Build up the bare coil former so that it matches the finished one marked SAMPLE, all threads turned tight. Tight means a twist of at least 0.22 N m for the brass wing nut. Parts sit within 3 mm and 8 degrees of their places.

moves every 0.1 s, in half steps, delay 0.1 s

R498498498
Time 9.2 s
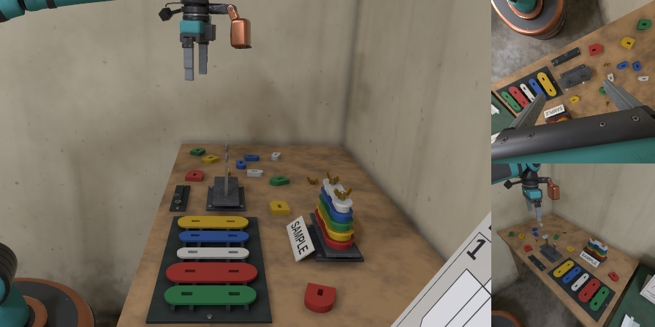C519 R472535516500600500516500599110

R496504503
R495514509500500500463
R496534523501500504500
R494558537501498508500
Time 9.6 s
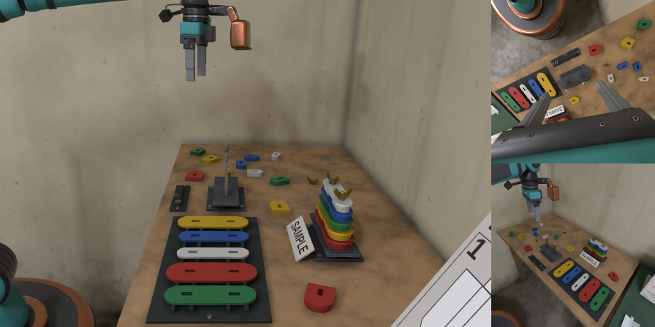C519 R471537518499600500516500599073

R492582552502498512500
R489600562502496514500
R488610567502496516500
R487616566503496518500
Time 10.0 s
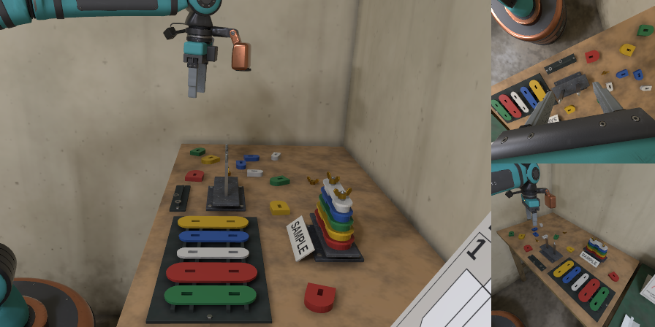C519 R471549525493600500514501599073

R489618566505496520500
R490620564505498520500
R489622562504496520500
R489624560502496518500
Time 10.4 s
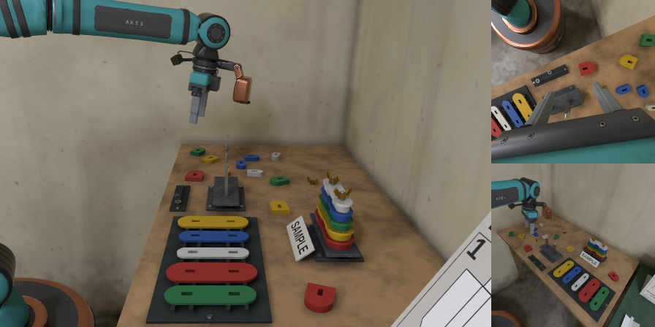C519 R469571537482598502512500599073

R490626555502496518500
R491626549502496518500
R492622539504498518500
R493612531503498516500
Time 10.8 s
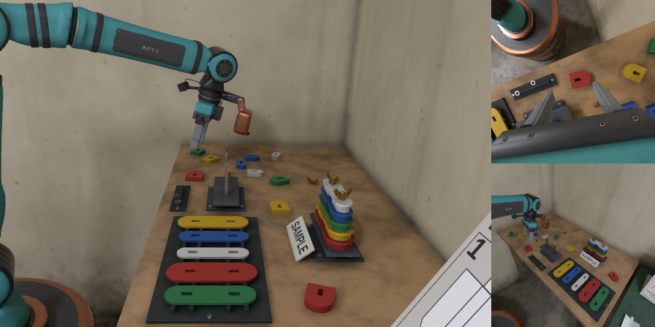C519 R468589545473596502510501600073

R494590521
R495568512
R496542504500500502500
R498526500
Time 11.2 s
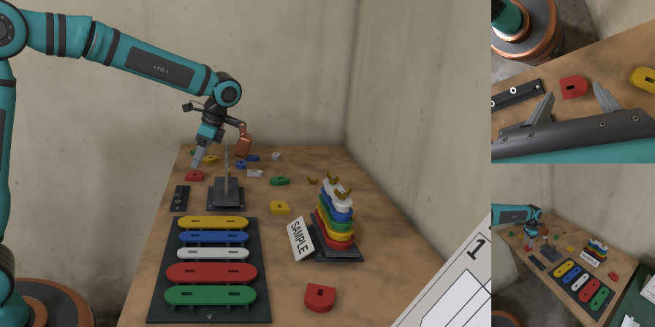C519 R467603548467594503509500600073

hold
R498504498
R498500498
hold
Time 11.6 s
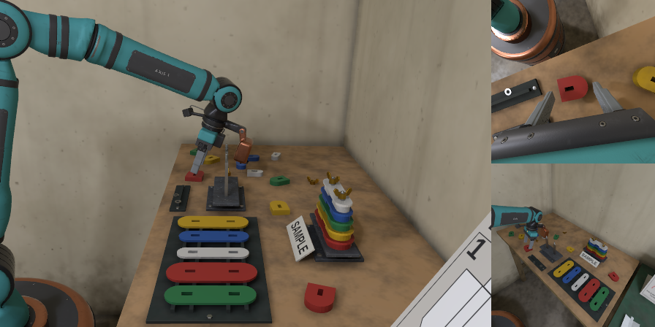C519 R467606548467594503509500600073

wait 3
R498494498
hold
hold
R496496498
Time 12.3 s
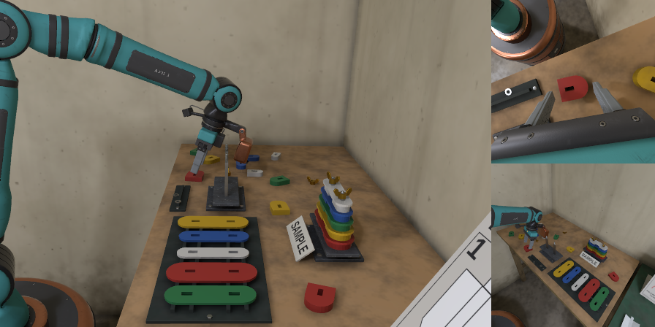C519 R467606548467594503509500600073

hold
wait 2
R498498498
R498506498
R498514498502498500500
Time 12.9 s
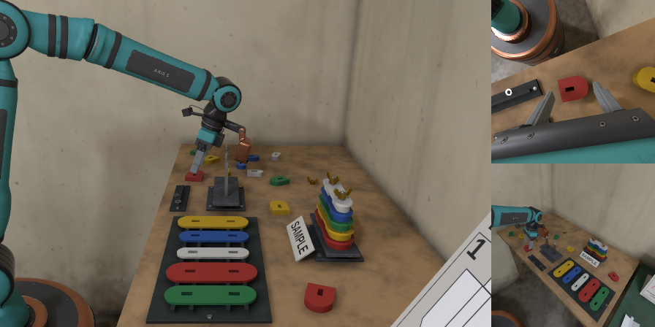C519 R467606548467594503509500600073

R498524498
R498528498
R498528498500500500500
R498524498
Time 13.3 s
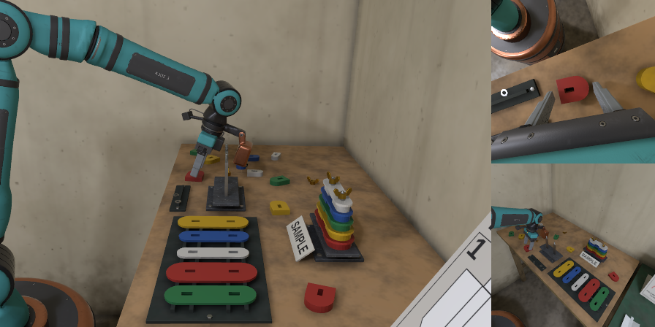C519 R467610548467594503508500600073

hold
R498506500
hold
R498500500500500500476
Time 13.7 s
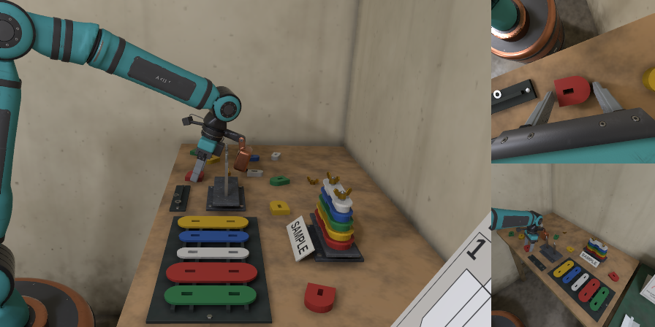C519 R467612548467594503508500600073

hold
R498498498
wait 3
R498486498
R500470498
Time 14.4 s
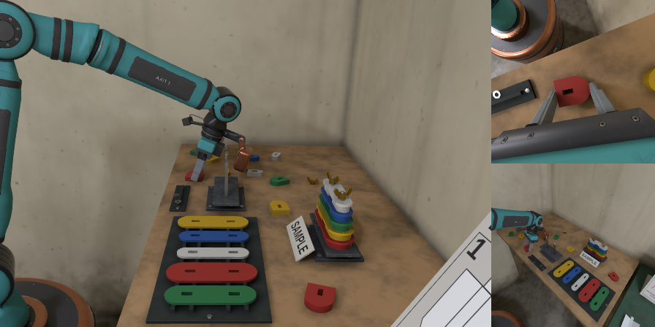C519 R467613548467594503508500600059

R506440494500498500500
R511412489500496500500
R525390478500494500500
R540380469500492500500
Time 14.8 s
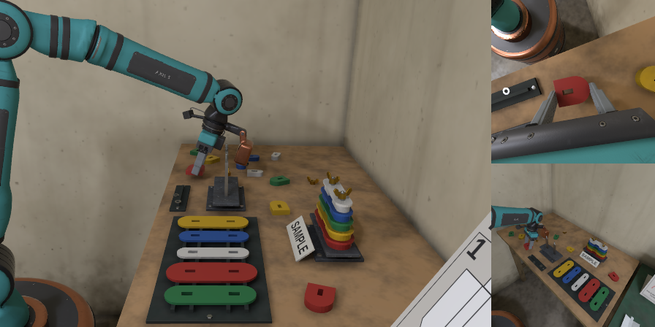C519 R468606548467594503508500600059

R556380459500492500500
R568386451500490500500
R578394443500490500500
R585404436500490500500
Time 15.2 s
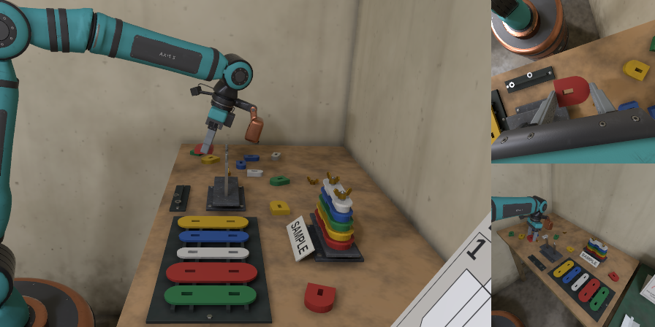C519 R476587542467594501503500600059

R592414431500492500500
R597428429500492500500
R593448432498492500500
R586472438498492500500
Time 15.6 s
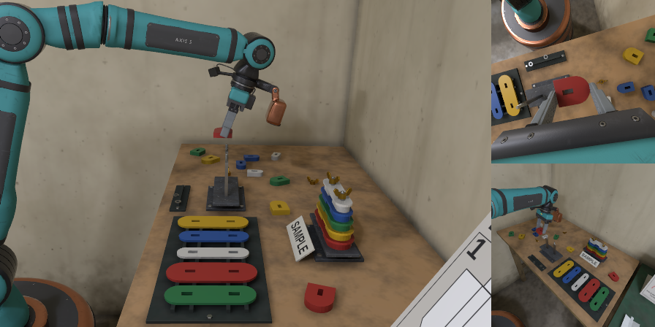C519 R490573533467594500499499600059

R562496452
R538514470
R517518485
R506514492500500500500
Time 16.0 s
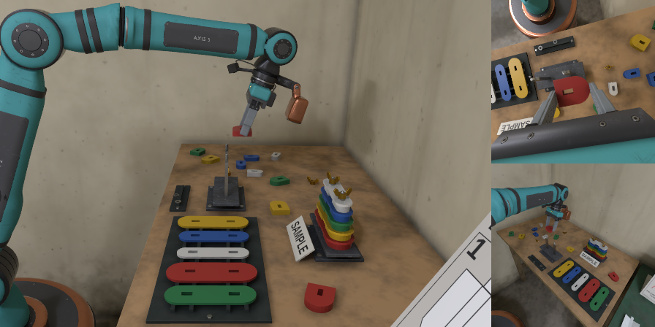C519 R502571524467594498495500600059

hold
hold
hold
hold
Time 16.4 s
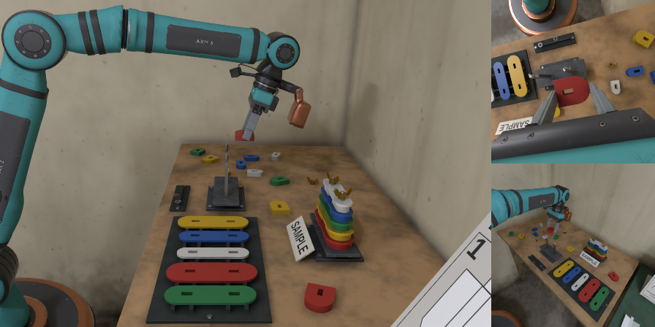C519 R503573524466594498495500600059

R484498499
R468500498
R444504497500498500500
R430512494
R440520494
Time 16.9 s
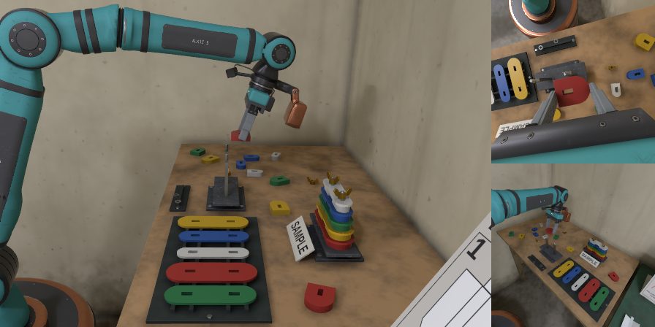C519 R499574524466594498495500600059

R462526495
R482532497
R492538497
R496546500
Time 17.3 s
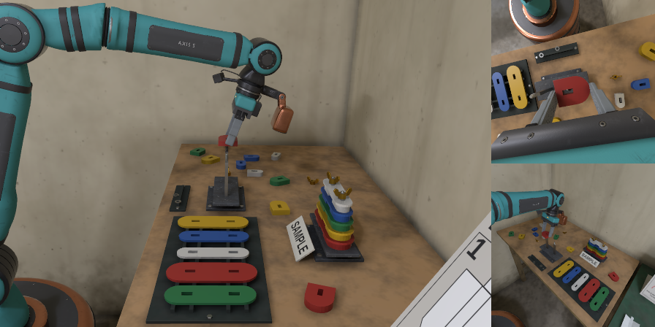C519 R492577523466594498494500600059

R496568500
R496600500
R498598498
R498598498
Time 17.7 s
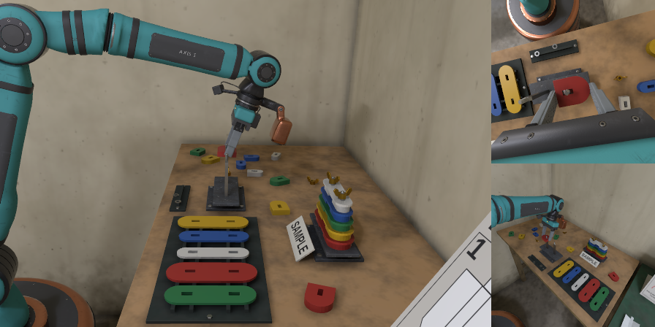C519 R491586523466594498494500600059

R498594498
R498574498
R498552498
R498528498
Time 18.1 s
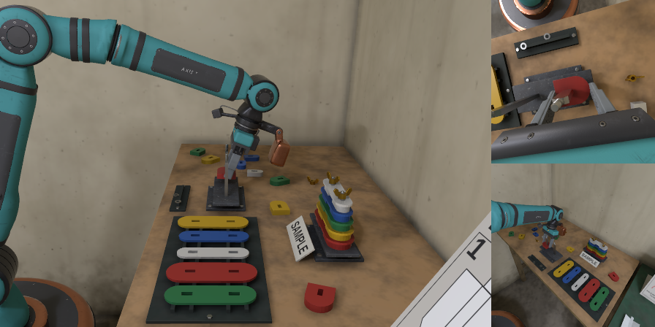C519 R491603523466594498494500600059

hold
hold
hold
R498500498500500500510
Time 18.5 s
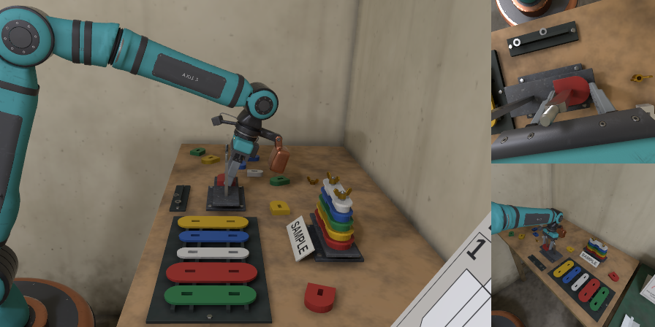C519 R491605523467594498494500600059

hold
R498500498
hold
R498496498
R498484498
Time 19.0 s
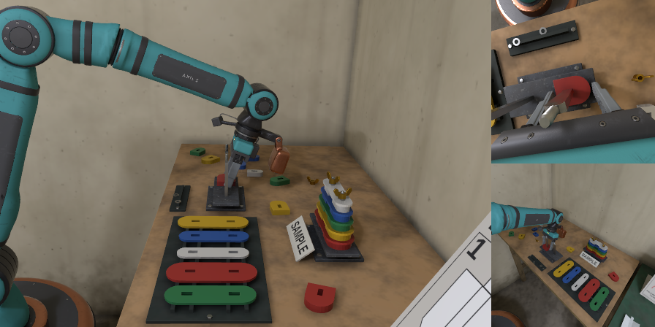C519 R491606523466594498494500600069

R498466500
R498436500
R498406500
R498382498
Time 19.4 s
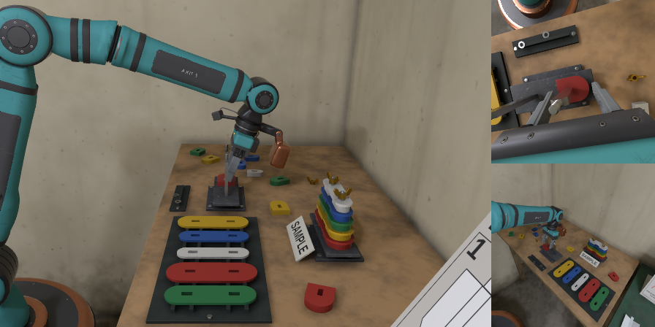C519 R491598523466594498494500600069

R501370492
R508376470500502500500
R520392443500504500500
R532420412500506500500
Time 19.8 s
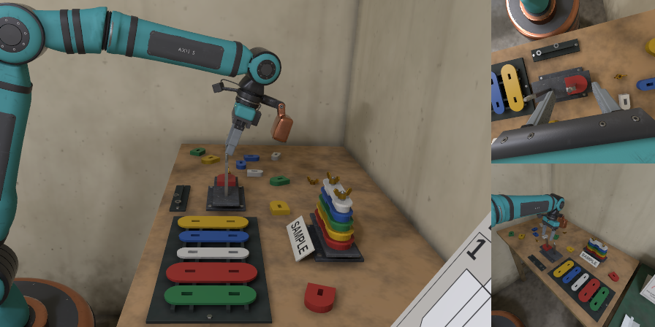C519 R493579520467594499495500600069

R543444388500508500500
R549466372500510500500
R549480364500512500500
R550492361500512500500
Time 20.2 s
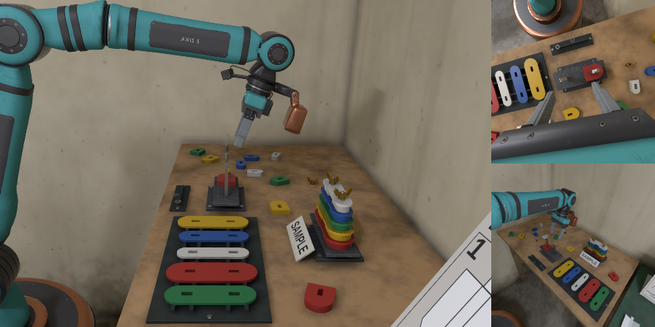C519 R499572504467594500500500600069

R551500360500510500500
R551508361498510500500
R553514363498510500500
R551518362498510500500
